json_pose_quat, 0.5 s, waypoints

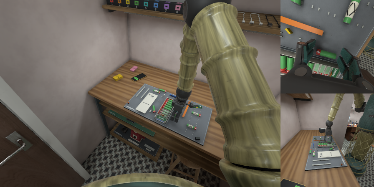R 681 -303 41, 0 0 -100, -84 55 0, 78. Base. Camera 133 -6 797, 72 -5 -69, -7 -100 0
{"arm": {"position": [0.681, -0.303, 0.041], "rotation": [0.000, -0.475, 0.880, 0.001], "gripper": 0.078}, "base": [0.000, 0.000, 0.000]}

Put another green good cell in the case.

{"arm": {"position": [0.680, -0.303, 0.040], "gripper": 0.053}}
